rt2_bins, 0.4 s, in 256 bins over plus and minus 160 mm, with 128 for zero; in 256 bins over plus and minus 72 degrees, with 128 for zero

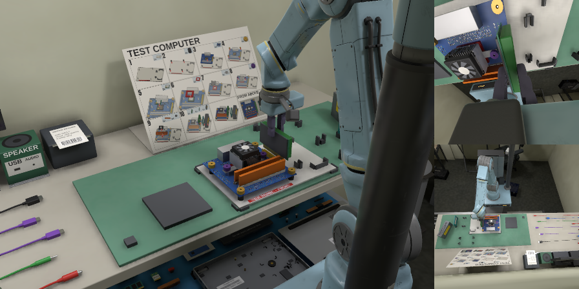R 453 -106 118, 0 0 -100, -3 -100 0, 17. Base. Camera -258 515 625, 73 -47 -50, -55 -84 -2

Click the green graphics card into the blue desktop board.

0 128 127 126 128 128 128 220 128 128 128
